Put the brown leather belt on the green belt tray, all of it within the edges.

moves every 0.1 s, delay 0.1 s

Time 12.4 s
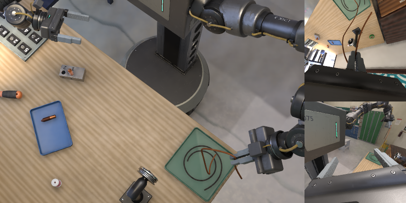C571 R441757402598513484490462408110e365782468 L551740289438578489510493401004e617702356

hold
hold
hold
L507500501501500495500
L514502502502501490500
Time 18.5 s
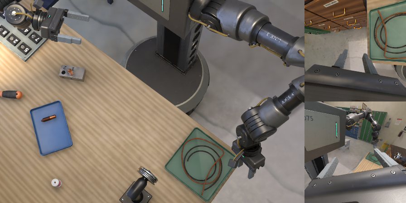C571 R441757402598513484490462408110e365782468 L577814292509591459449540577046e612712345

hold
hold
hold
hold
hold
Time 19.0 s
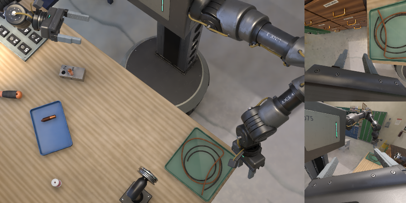C571 R441757402598513484490462408110e365782468 L577815292509591459449540577046e612712345

done
